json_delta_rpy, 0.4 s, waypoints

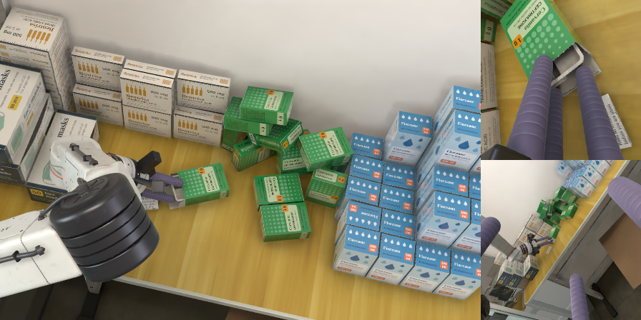R 554 -93 278, 33 94 -7, 94 -33 -10, 116. L 371 614 32, 62 34 -71, 10 -93 -35, 29. Camera 537 -16 1234, -3 52 -85, 98 20 9

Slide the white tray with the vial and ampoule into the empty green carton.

{"right": {"position": {"x": 0.1, "y": 0.0, "z": -0.1}}, "left": {"position": {"x": 24.5, "y": 13.2, "z": 0.3}, "rotation": {"roll": 0.0, "pitch": -0.1, "yaw": 0.0}}}
